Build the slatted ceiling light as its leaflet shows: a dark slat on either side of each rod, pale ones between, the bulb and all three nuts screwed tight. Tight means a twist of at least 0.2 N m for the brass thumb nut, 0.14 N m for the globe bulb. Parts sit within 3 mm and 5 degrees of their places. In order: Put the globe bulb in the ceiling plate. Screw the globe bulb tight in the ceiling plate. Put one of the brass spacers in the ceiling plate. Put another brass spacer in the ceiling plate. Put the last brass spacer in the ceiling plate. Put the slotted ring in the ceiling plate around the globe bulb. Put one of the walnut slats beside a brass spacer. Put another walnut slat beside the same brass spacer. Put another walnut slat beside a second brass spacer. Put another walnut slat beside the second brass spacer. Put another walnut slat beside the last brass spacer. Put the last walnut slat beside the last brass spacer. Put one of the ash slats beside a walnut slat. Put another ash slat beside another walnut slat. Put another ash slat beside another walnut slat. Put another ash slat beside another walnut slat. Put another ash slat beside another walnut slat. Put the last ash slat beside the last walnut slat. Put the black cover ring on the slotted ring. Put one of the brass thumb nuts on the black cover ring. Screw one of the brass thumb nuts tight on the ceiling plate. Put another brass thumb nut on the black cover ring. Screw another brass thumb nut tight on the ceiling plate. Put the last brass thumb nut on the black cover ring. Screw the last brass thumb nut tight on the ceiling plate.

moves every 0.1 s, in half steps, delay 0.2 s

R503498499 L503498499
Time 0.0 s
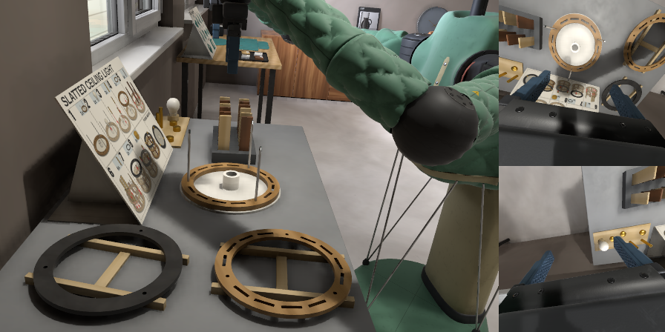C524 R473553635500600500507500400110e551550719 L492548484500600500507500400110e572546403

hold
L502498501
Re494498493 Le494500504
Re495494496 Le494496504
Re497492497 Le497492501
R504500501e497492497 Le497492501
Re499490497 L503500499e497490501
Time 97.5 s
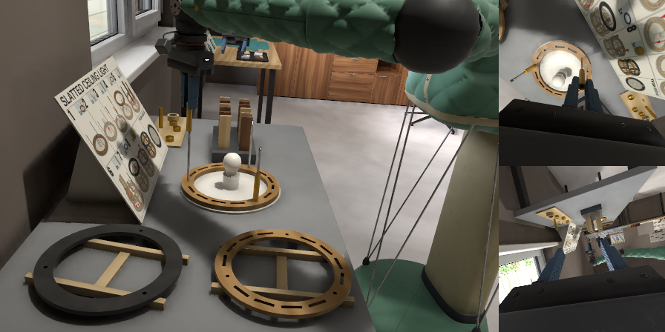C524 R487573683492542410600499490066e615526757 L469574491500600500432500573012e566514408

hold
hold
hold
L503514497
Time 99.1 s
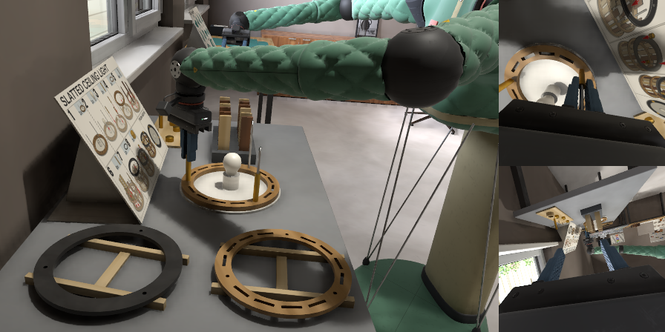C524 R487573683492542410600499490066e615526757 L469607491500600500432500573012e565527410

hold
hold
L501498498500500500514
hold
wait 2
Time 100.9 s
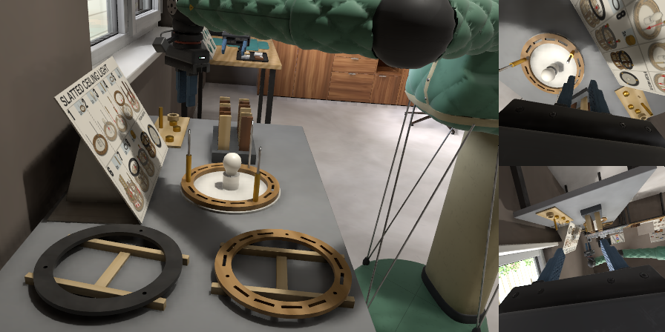C524 R487574683492542410600499490066e615527757 L465574502500600500432500573026e560514414

L467510603e434512593
L467514601e437510596
L466512605e440512601
L467514603e443516605
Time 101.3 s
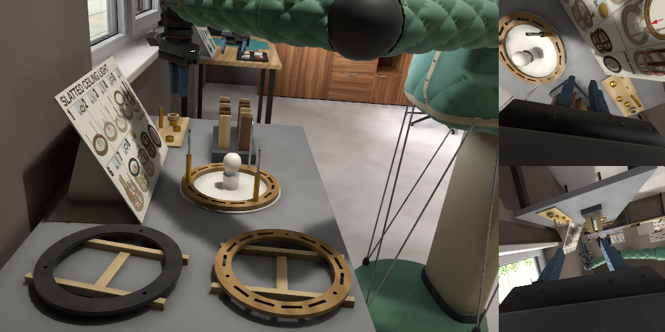C524 R487573683492542410600499490066e615526757 L458575524500600500432500573026e547515430

L465512602e448518607
L466512600e451518612
L467512601e456516614
L468510599e459516619
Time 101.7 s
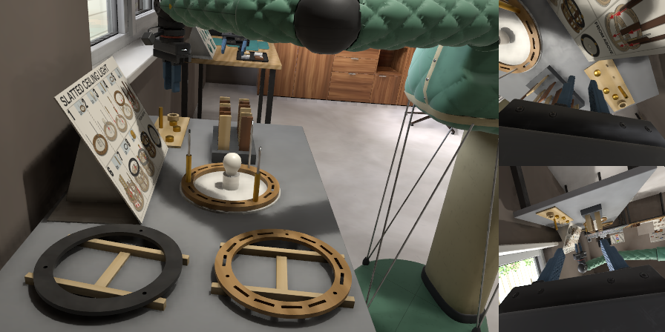C524 R487573683492542410600499490066e615526757 L450579546500600500432500573026e536516449

L467512603e462518627
L466514600e468518629
L467522601e472518635
L469532597
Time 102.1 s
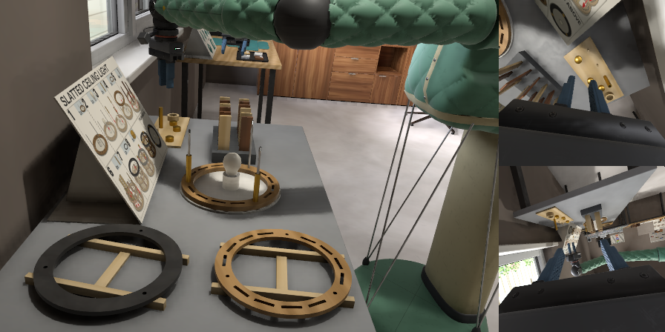C524 R487574683492542410600499490066e615526757 L442582568501600500432500573026e529518471

L472548581
L479566563
L488568538
L496558518
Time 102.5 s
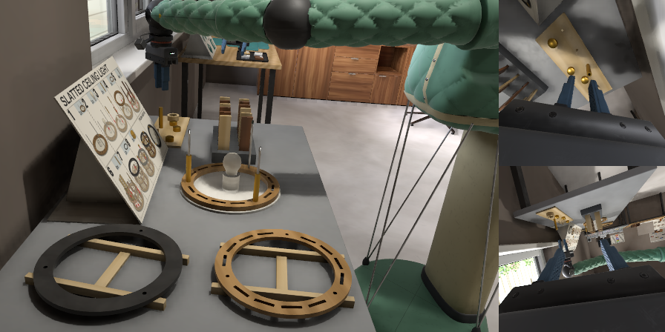C524 R487574683492542410600499490066e615526757 L436591587501600500432501573026e525522494

L499534502
L503516497
hold
hold
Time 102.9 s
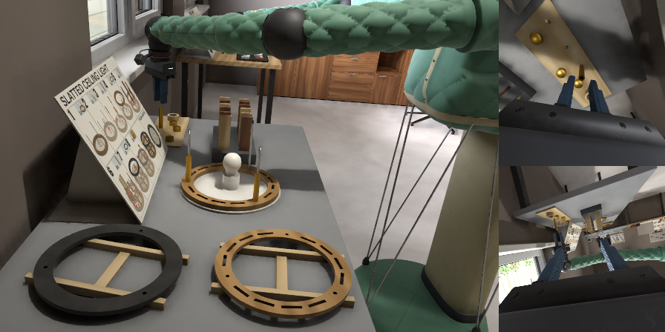C524 R487573683492542410600499490066e615526757 L434602591500600500432500573026e525529502

hold
L503512497e498510533
L503526497
L501532496
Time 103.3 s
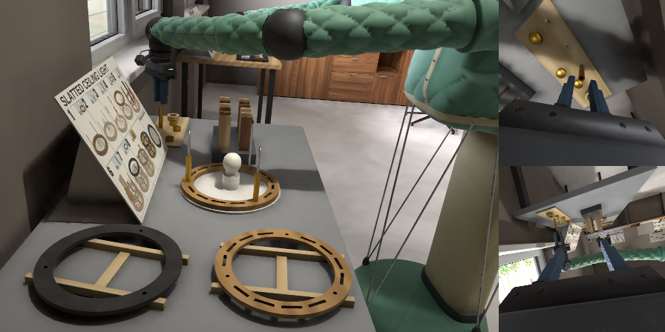C524 R487573683492542410600499490066e615526757 L434602591500600500432500573026e525530502

L501528496
L503518497
hold
hold
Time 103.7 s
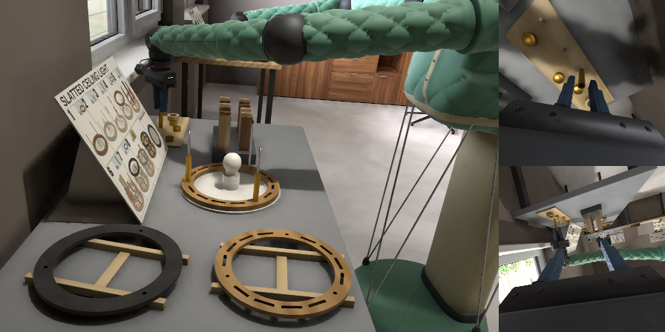C524 R487573683492542410600499490066e615526757 L434609591500600500432500573026e525532503

L503496499500500500482
L503496499
hold
hold
hold
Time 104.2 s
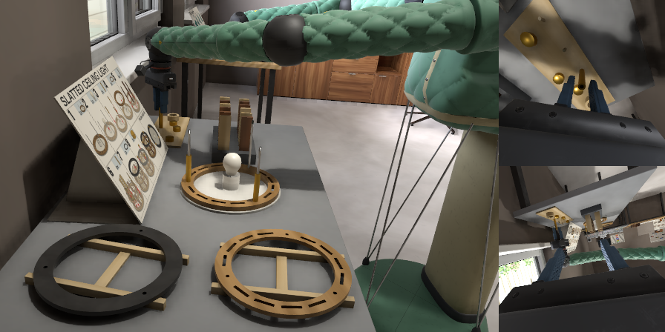C524 R487573683492542410600499490066e615526757 L434609591500600500432500573023e525533504

hold
hold
L503496499500500500505
hold
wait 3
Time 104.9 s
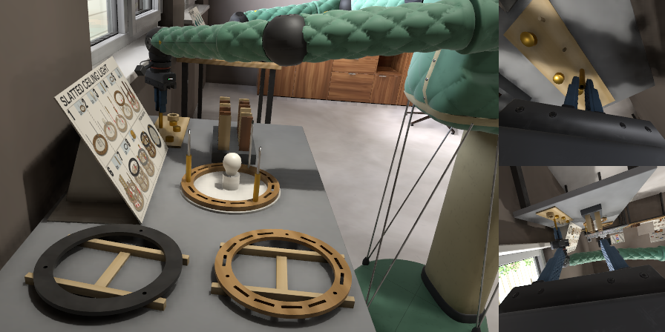C524 R487573683492542410600499490066e615526757 L434609591500600500432500573012e525533504

L503476497
L503452497
L507424492e495466507
L516408485
L531400469
L549410452
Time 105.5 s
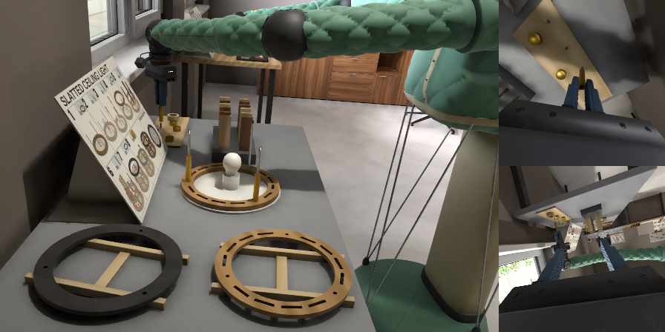C524 R487573683492542410600499490066e615526757 L435602591500600500432500573012e525529501

L561430437e507470422
L568444429
L573454422
L577460422
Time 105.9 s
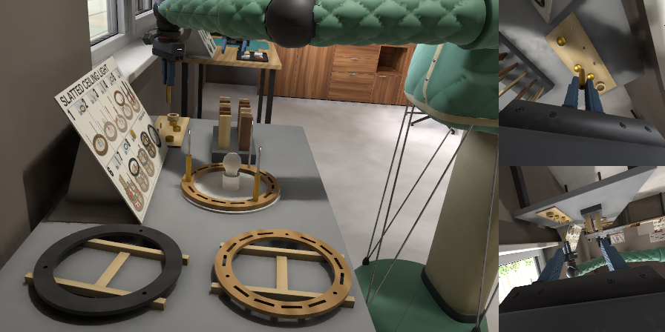C524 R487573683492542410600499490066e615526757 L443584582499600500432500573012e526519484

L577462424
Re481514493 L577462422e529486415
L576464421e531484420
L577464422e536486419
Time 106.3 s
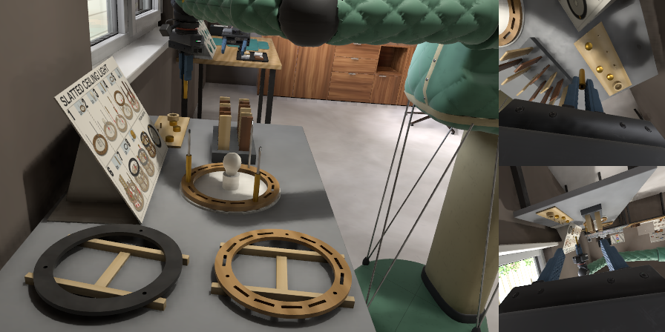C524 R487573683491542410600499490066e615526757 L459575566499600500432500573012e531515461

L578462420
L577462422
L578462420
L578464420
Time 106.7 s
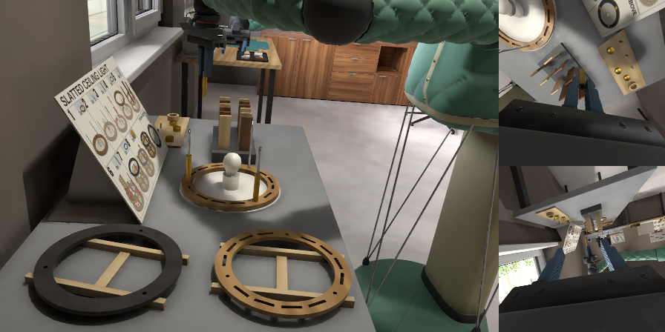C524 R487573683492542410600499490066e615526757 L474568550499600500432500573012e540511442

L577466422e552486427
L577468422
L576480421
L574498425
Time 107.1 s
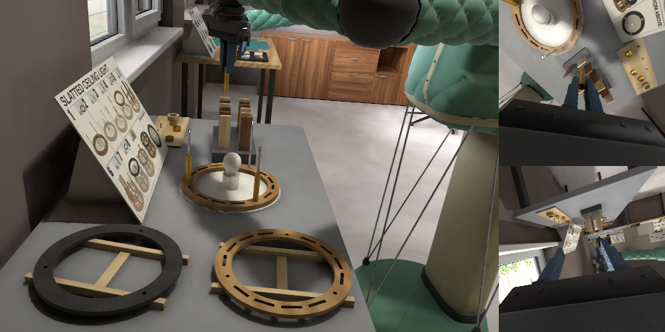C524 R487573683492542410600499490066e615526757 L490561534499600500432500573012e552508423

L561526439
L540548459
L521554478e514524486
L508544490
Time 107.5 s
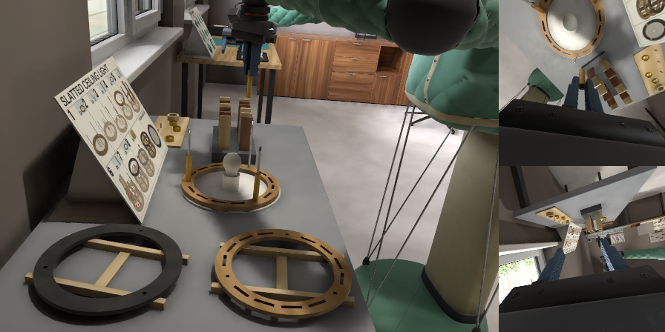C524 R487573683491542410600499490066e615526757 L504560520500600500432500573012e565509409

L505524498
hold
hold
hold
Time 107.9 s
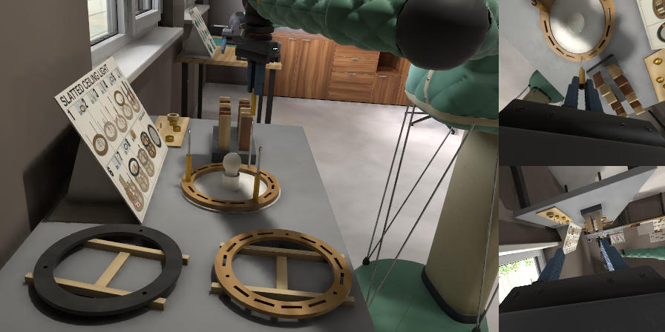C524 R487574683492542410600499490066e615526757 L507570517500600500432501573012e568513406

L501506498
L501514498
L503518499
L503514497
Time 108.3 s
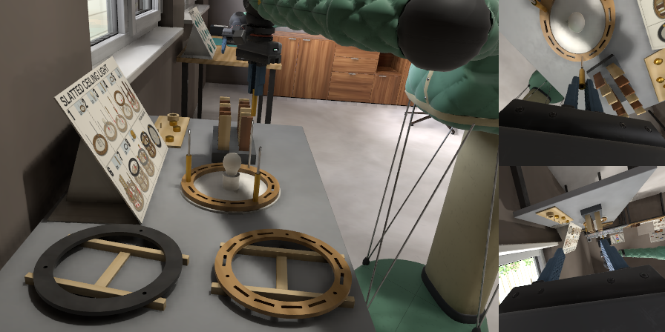C524 R487573683492542410600499490066e615526757 L507570517500600500432500573012e568513406

L503512497
L503510499
L503510499
L501508498
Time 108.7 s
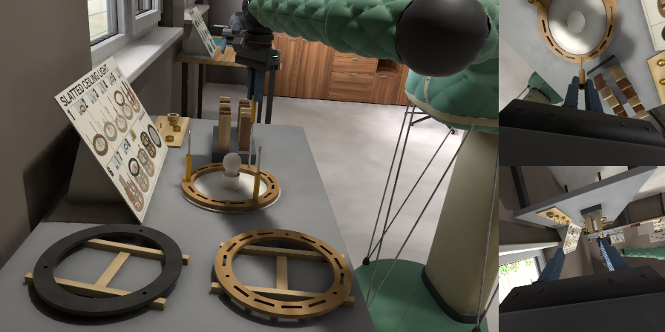C524 R487573683492542410600499490066e615526757 L507574517500600500432500573012e568515406

L501504498
hold
L503498499
hold
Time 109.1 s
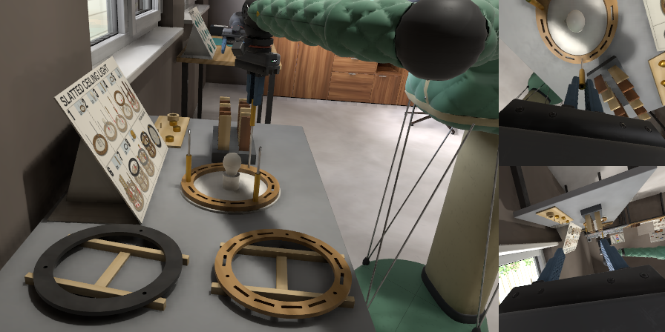C524 R487573683492542410600499490066e615526757 L507576517500600500432500573012e568516406

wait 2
L503514499
L503534499
L503560499e493530508
L501576496e491536512
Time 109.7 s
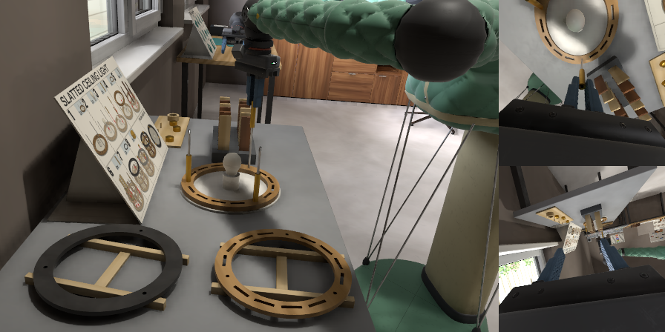C524 R487573683492542410600499490066e615526757 L507579517500600500432500573012e568517406

L503586497e495542509
L503584499e491540514
L503570499
L503548499
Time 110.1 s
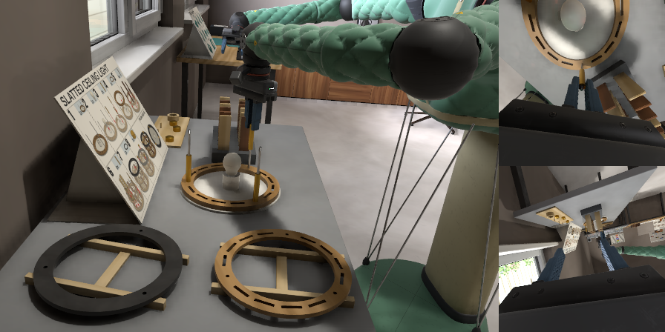C524 R487573683492542410600499490066e615526757 L507595517500600500432500573012e568523407

L501532496
L503524497
hold
hold
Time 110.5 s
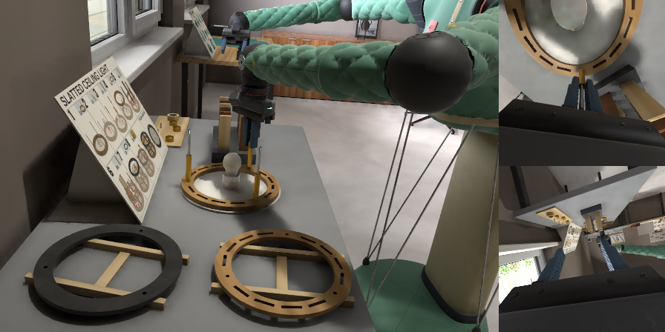C524 R487573683492542410600499490066e615526757 L507606517500600500432500573012e567529408

L501498498
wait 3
L503498499502500501514
hold
hold
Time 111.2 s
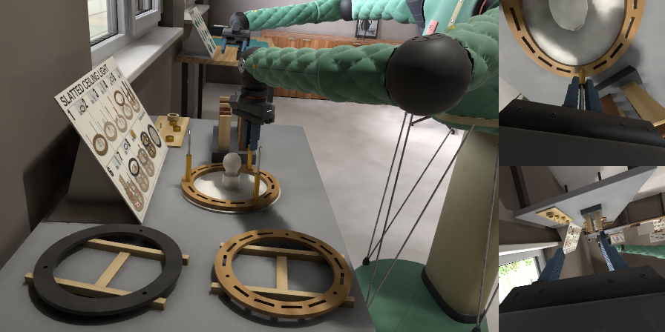C524 R487573683492542410600499490066e615526757 L507607517500600500432500573012e567529408

hold
hold
hold
L501486498
L501468498
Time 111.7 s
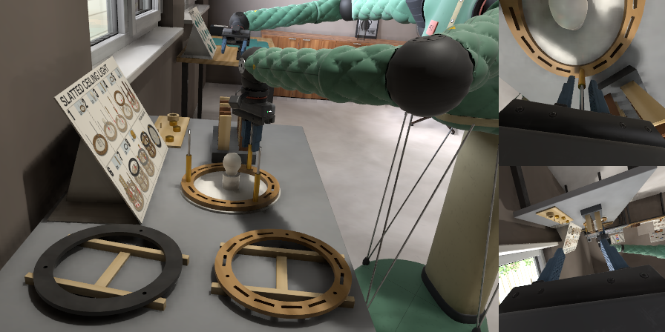C524 R487573683492542410600499490066e615526757 L507607517500600500432500573026e568530408

L503440499
L503414499e494462500
L503396497e494452500
L505392493
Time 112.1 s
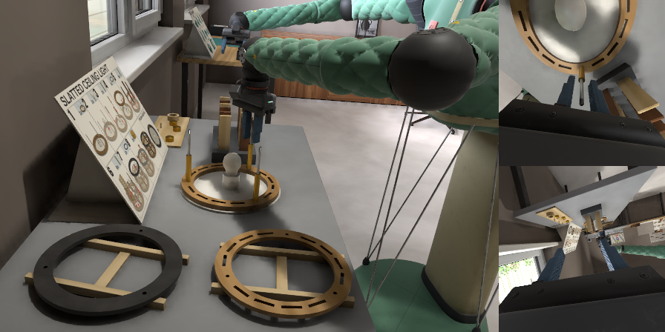C524 R487573683492542410600499490066e615526757 L507598517500600500432500573026e568527407

L511400474498496499503
L520420450498492499500
L528442423500488500507
L535468404502488501500e574488444
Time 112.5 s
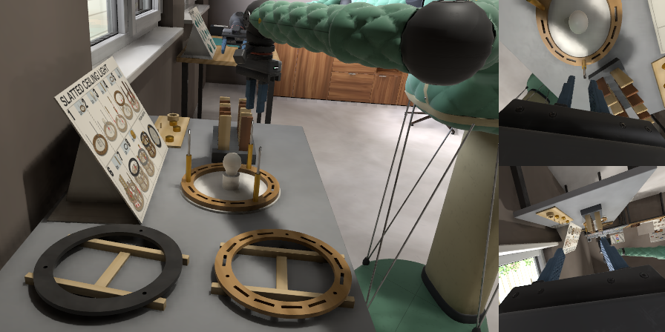C524 R487574683492542410600499490066e615526757 L508578514500600500430500572027e570517405

L540488395500486500504e583494441
L541500394501484498500e586500446
L540506395501484498503e586500451
L539508393500484500500
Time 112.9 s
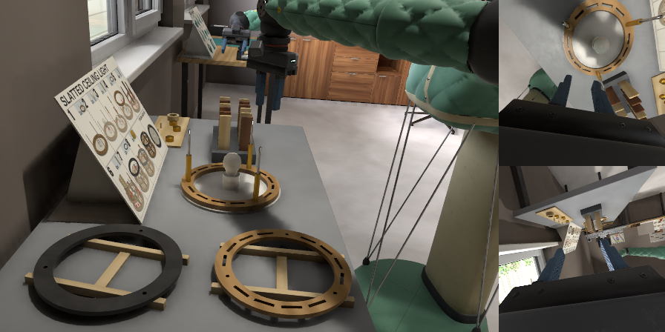C524 R487573683491542410600499490066e615526757 L515572494499600500424499565037e586513392

L541508394498486499504
L542504392498486499500
L540506395500484500500
L538506395500484500500e592494470
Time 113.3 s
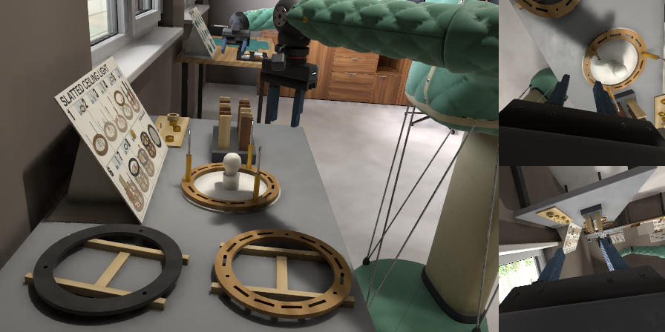C524 R487573683491542410600499490066e615527757 L523574472500600500417500556044e607514381

L540506391500484500500
L541506394500486500500
L541510394500486500500
L540506391500484500500
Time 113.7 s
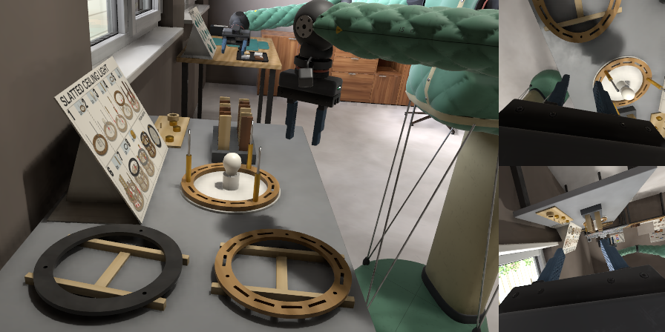C524 R487573683492542410600499490066e614527757 L531575450500600500411500546044e629513374

L539506393500484500500
L541508394498484499500
L540514395498486499500
L540526397500486500500
